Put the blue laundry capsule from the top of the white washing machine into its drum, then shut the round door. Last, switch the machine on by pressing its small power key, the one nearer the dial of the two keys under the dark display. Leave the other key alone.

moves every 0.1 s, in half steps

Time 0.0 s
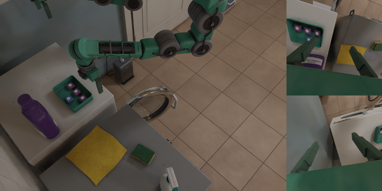C558 R350739540500600500569500428104e437712544 L430751421500600500570500428104e518712448

R500500500500500500460
R505508482500500500460 L518504493
R516520453500500500460 L545512484500502500500
R527534423500502500500 L577522475500504500500
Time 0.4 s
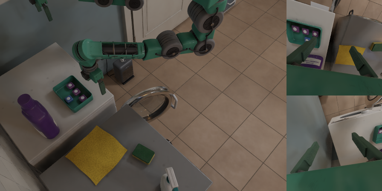C558 R351742534500600500569500428104e438714542 L436753419500600500569500428104e521713448

R534542404 L597526468500506500500
R535544394500502500500 L605528465500506500500
R535546392500502500460 L609528463500506498500
R535546392500502500464e519532473 L609530463500506498500
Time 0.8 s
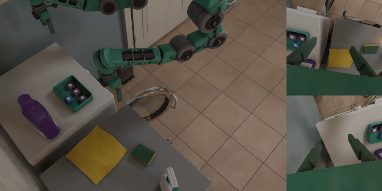C558 R358750514500600501568501427076e442722537 L456758412499600500566500425104e536722451

R535546392e519522475 L609530465500506498500
R535544392498502500500e517516475 L609530465500506498500
R535546392e515516473 L609530465500506498500
R535544392498502500500 L607530463500506500500
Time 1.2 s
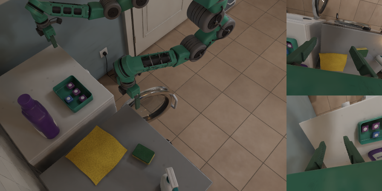C558 R365759493500600501567500426054e446726532 L477764405499600500563500422104e550727456

R535546392 L609530463500506500500
R535544392498502500500 L609530463500506498500
R535546394500502500500 L607530465500506498500
R535544392500502500500 L607530465500506498500
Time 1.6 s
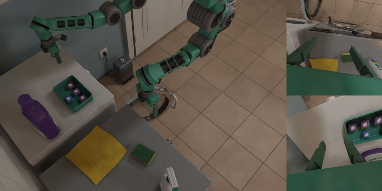C558 R372768472500600501566500425054e446731525 L498769398499600500559500419104e560730464

R535544392 L607530465500506498500
R535544392498502500500e496508458 L595524470500506498500
R535544392 L575520475
R535546392498502500500 L547512484500504498500
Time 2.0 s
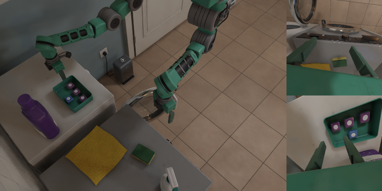C558 R379777450500600501565500424054e445732516 L515774392500600500556500417104e564730471

R533544392498502502500 L522508493
R528540405
R523530425498502500500 L500500500
R514520453
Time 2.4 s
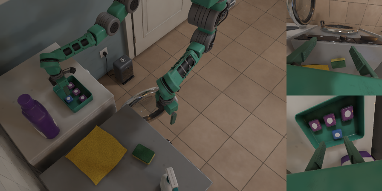C558 R385784433500600500564500423054e444732507 L517774392500600500556500417104e564730472

R505508478
hold
hold
R500502502
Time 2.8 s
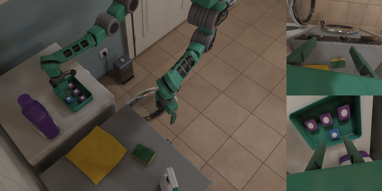C558 R385785432500600500564500423054e443732505 L517774392500600500556500417104e564730471

R498522500
R496544500
R494556500
R494552500500500502500
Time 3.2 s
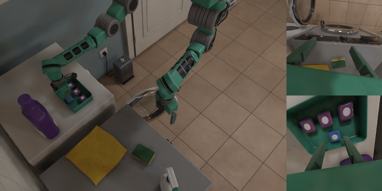C558 R384792432501600500564500423054e443734505 L517774392500600500556500417104e564730471

R498548500
R500544498
R500538498
R500534500
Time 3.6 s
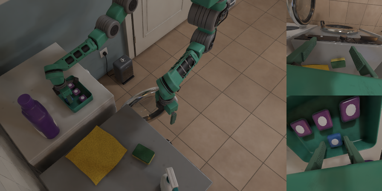C558 R384801431500600500564500423054e443736505 L517774392500600500556500417104e564730471

R500522500
hold
hold
hold
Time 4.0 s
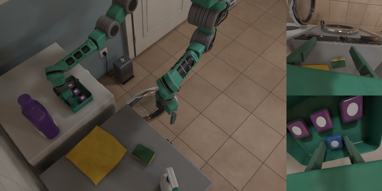C558 R384803431500600500564500423054e443736505 L517774392500600500556500417104e564730471

hold
R500500500500498500481
R500500500
R500500500500500500500
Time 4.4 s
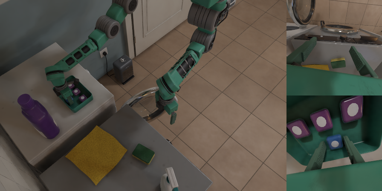C558 R384803431500600500565500424054e443736505 L517774392500600500556500417104e564730471

hold
hold
hold
hold
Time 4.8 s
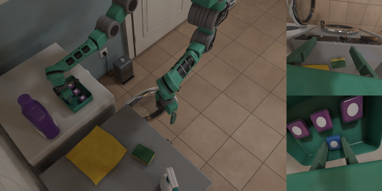C558 R384803431500600500564500424039e443736505 L517774392500600500556500417104e564730471

hold
R500484500 L516498493
R500454500 L541496484500504502500e494510506
R500426500 L571492473500506502500e490518508
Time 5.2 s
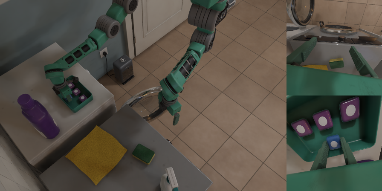C558 R384798431499600500564500424036e443736505 L521774390500600500554500416104e564731472

R502410504 L593488464500508500500e484522503
R513414515500496500500 L602486460500510498500e480520495
R525432533500492500500 L606486459500512498500e479520487
R540460550500484502500 L608488461500512500500
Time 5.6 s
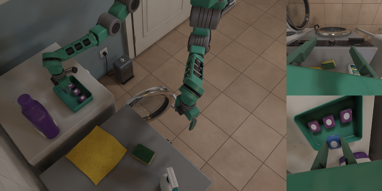C558 R387783435499600499567500426036e445734508 L541771382499600500548500413104e560735472

R549486560500476506500 L608486461500510500500
R555502570500468510500 L608484461500510498500e487496467
R564510581501464512500 L608480461498510498500e492498460
R570512589501464512500e549522558 L609480465498512498500e496498456
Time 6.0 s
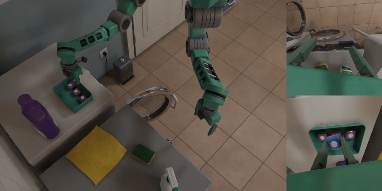C558 R396783447493600497579504439036e457741522 L559769376499600500543501410104e557735466

R574512591500464510500e542518550 L609478467500512498500e502490454
R574512591498464510500 L607476467500512498500e510492448
R574512595495464512500 L607470469500510500500e516486447
R576514597497464512500 L609470475500510500500e522484447
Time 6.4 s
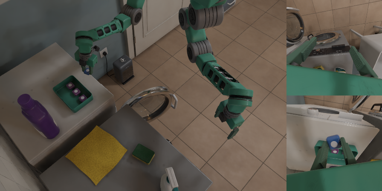C558 R412785467486599493592511463036e473747542 L583763369499600501535501406104e559733456

R574510593499464512500 L607466475498510498500e526480447
R574512589501464512500 L605468473498512498500e532484445
R576514593500464510500e579486621 L607466475498512498500e538478444
R570512583500464510500 L597470480500510498500e538478450
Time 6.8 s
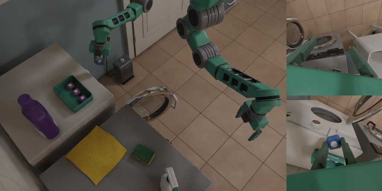C558 R427787485480597488597518486036e489745566 L604757365499600500528501404104e565728445

R557506572500462510500 L577474483500508498500
R551504560504462508500 L550484488500506498500
R550504556506462506500 L522492493
R546504546508466506500
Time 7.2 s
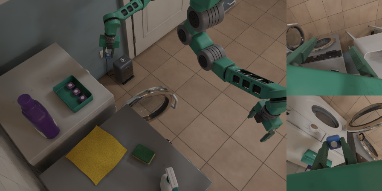C558 R436788495479597485597523508036e500738584 L613754363499600501524501403104e569725439

R534504535506472504500
R519502519504482502500
R508502508502492500500
R502500502
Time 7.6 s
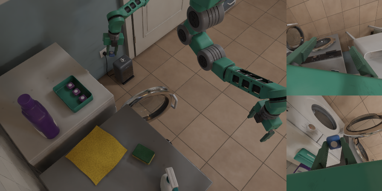C558 R441788500479597485594524522036e502736591 L612754363500600500524500403104e569725439

Re496520498
hold
hold
hold
B500499500
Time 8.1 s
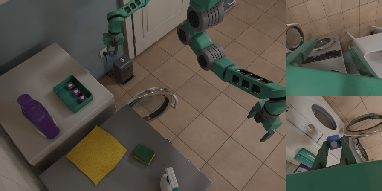C558 R441788500479597485594524522036e502737591 L612754363500600500524500403104e569725439

B503492500
B509479500
B515465500
Re498510500 B519454500
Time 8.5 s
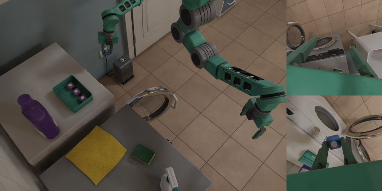C558 R431788504479597485594524522036e494737594 L602754367500600500524500403104e561725443

B521449500
B521449500
B519454500
B515464500
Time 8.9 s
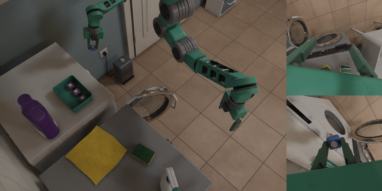C558 R409788514479597485594524523036e473738603 L581755376500600500524500403104e540725452

B510478500
R506502498500500500500
hold
hold
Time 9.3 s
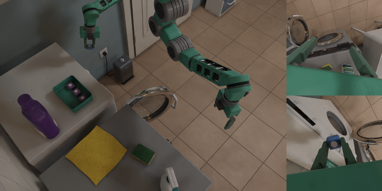C558 R406788515479597485594524523036e467738605 L578754377500600500524500403104e535725454

hold
hold
hold
hold
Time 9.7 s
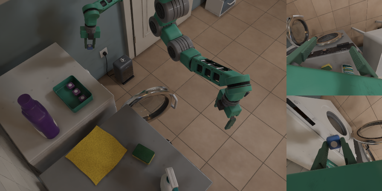C558 R406788515479597485594524523036e467738605 L578754377500600500524500403104e535725454

R500502500 L500502500
R500508500e500508500 L500508500e500508500
R500514500e500516500 L500514500e500514500
R500522500e500524500 L500522500e500522500
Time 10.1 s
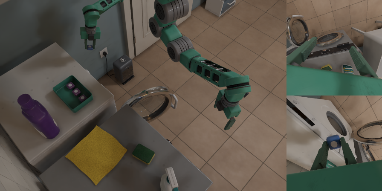C558 R406790515479597486594524523036e467739605 L578756377500600500524500403104e535727454

R500528500e500530500 L500528500e500528500
R500536500e500536500 L500536500e500538500
R500542500e500542500 L500544500e500544500
R500548500e500544500 L500550500e500548500
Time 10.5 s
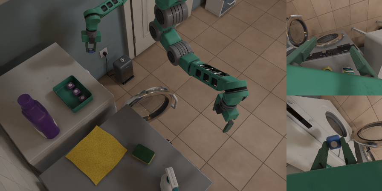C558 R406798515479597485594524523036e467746605 L578764377500600500524500403104e535734454

R500556500e500546500 L500556500e500552500
R500556500e500548500 L500556500e500554500
R500554500e500550500 L500554500e500554500
R500552500e500550500 L500550500e500552500
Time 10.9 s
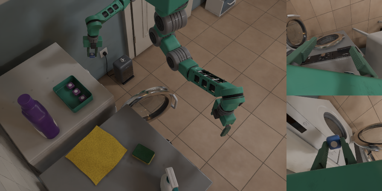C558 R406809515478597486594524523036e467755605 L578775377500600500524500403104e535744454

R500550500e500550500 L500548500e500550500
R500546500e500550500 L500546500e500546500
R500548500e500550500 L500550500e500548500
R500550500e500550500 L500552500e500550500
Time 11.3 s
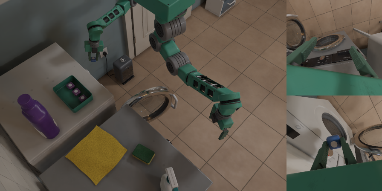C558 R406817515478597485594524523036e467765605 L578783377500600500524500403104e535754454

R500550500e500550500 L500552500e500550500
R500550500e500550500 L500550500e500550500
R500546500e500550500 L500546500e500548500
R500548500e500548500 L500548500e500548500
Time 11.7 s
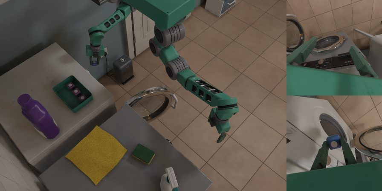C558 R406828515479597485594524523036e467775605 L578794377500600500524500403104e535764454

R500546500e500548500 L500546500e500546500
R500548500e500548500 L500548500e500548500
R500546500e500548500 L500546500e500548500
R500550500e500548500 L500550500e500550500
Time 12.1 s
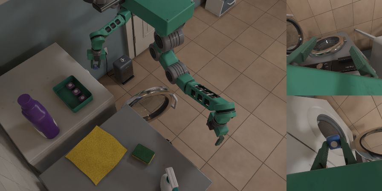C558 R406836515479597486594524523036e467784605 L578802377500600500524500403104e535773454

R500546500e500548500 L500546500e500548500
R500550500e500548500 L500550500e500550500
R500546500e500548500 L500546500e500546500
R500548500e500548500 L500548500e500548500
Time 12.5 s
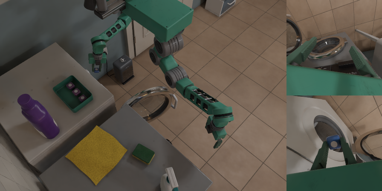C558 R406847515479597486594524523036e467793605 L578813377500600500524500403104e535782454

R500548500e500548500 L500548500e500548500
R500546500e500548500 L500548500e500548500
R500546500e500546500 L500546500e500546500
R500546500e500546500 L500546500e500546500
